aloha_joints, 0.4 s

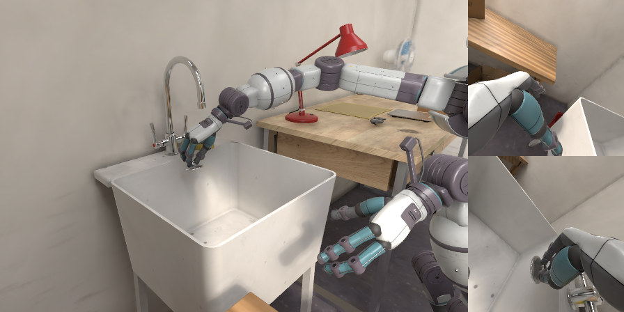R joints 138 34 -111 71 89 -30 -8, 1035 -173 873, 35 -13 -93, 69 70 16, 10, tips 22 39 153, 30 73 155, 6 65 153. L joints 52 13 7 140 1 -99 86, 689 303 897, 72 -40 -56, -40 -91 13, 119, tips 21 13 152, 30 -130 154, 6 -130 154. Torso joints 267. Camera 891 826 1267, 0 -94 -35, -100 0 0
[0.903, 0.227, 0.124, 2.449, 0.025, -1.735, 1.502, 1.00, 0.021, 0.013, 0.152, 0.030, -0.130, 0.154, 0.006, -0.130, 0.154, 2.402, 0.601, -1.931, 1.244, 1.554, -0.531, -0.134, 0.08, 0.022, 0.039, 0.153, 0.030, 0.073, 0.155, 0.006, 0.065, 0.153, 0.267]

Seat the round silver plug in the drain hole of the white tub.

[0.908, 0.228, 0.127, 2.451, 0.028, -1.740, 1.501, 1.00, 0.021, 0.013, 0.152, 0.030, -0.130, 0.154, 0.006, -0.130, 0.154, 2.406, 0.456, -2.081, 1.267, 1.170, -0.681, 0.494, 0.00, 0.025, 0.050, 0.151, 0.029, 0.062, 0.151, 0.006, 0.066, 0.153, 0.266]
